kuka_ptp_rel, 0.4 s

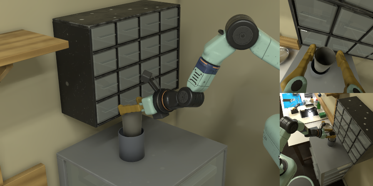R joints 11 45 110 45 -49 -19, 486 -205 1051, 64 -67 -37, -72 -69 0, 60. Torso joints 812. Camera 511 864 1531, -4 -92 -38, -100 5 -2

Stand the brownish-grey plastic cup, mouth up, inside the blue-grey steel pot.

PTP_REL {A1 0.03, A2 9.18, A3 -3.62, A4 -3.10, A5 -4.08, A6 4.89}
GRIP(53.0)
